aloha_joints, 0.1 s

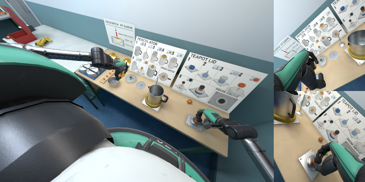R joints 1 46 -26 111 34 -51 12, 416 -202 865, 0 1 -100, 92 40 0, 23, tips 14 28 124, 24 66 125, 6 65 125, -10 43 56, -22 42 51. L joints 50 98 -72 134 43 -44 58, 373 327 1012, 1 0 -100, -100 0 -1, 20, tips 16 -22 107, 17 -71 107, 6 -44 74, -10 -40 66, -22 -39 60. Torso joints 385. Base. Head 31 54. Camera 69 37 1432, 49 30 -82, 51 -86 -1
[0.876, 1.709, -1.265, 2.344, 0.757, -0.775, 1.020, 0.21, 0.016, -0.022, 0.107, 0.017, -0.071, 0.107, 0.006, -0.044, 0.074, -0.010, -0.040, 0.066, -0.022, -0.039, 0.060, 0.025, 0.802, -0.462, 1.933, 0.593, -0.884, 0.211, 0.24, 0.014, 0.028, 0.124, 0.024, 0.066, 0.125, 0.006, 0.065, 0.125, -0.010, 0.043, 0.056, -0.022, 0.042, 0.051, 0.385, 0.000, 0.000, 0.000, 0.538, 0.947]

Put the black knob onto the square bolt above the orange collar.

[0.876, 1.707, -1.264, 2.342, 0.758, -0.777, 1.018, 0.22, 0.016, -0.022, 0.107, 0.016, -0.071, 0.107, 0.006, -0.044, 0.075, -0.010, -0.040, 0.066, -0.021, -0.039, 0.059, -0.064, 0.586, -0.396, 1.985, 0.125, -1.101, 0.656, 0.09, 0.016, 0.037, 0.122, 0.023, 0.062, 0.124, 0.006, 0.060, 0.123, -0.010, 0.043, 0.056, -0.021, 0.041, 0.052, 0.385, 0.000, 0.000, 0.000, 0.538, 0.947]
